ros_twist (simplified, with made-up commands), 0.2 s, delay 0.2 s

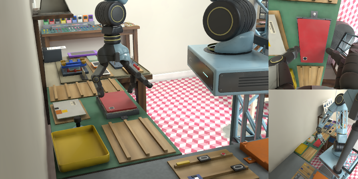R 455 -46 70, -1 0 -100, -97 -24 1, 88, tips 0 -57 176, 30 122 159, 0 54 178, -30 122 159. Base. Camera 428 1025 442, -4 -94 -33, -100 5 -4

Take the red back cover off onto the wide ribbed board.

twist: {linear: {x: -0.003, y: -0.006, z: -0.059}, angular: {x: 0.00, y: 0.00, z: 0.00}}
gripper: {position: 0.088}
thumb: {thumb_x: 0.000, thumb_y: 0.000, thumb_z: 0.000}
index: {index_x: 0.000, index_y: 0.000, index_z: 0.000}
middle: {middle_x: 0.000, middle_y: 0.000, middle_z: 0.000}
ring: {ring_x: 0.000, ring_y: 0.000, ring_z: 0.000}
cmd_vel: {linear: {x: 0.000, y: 0.000}, angular: {z: 0.00}}
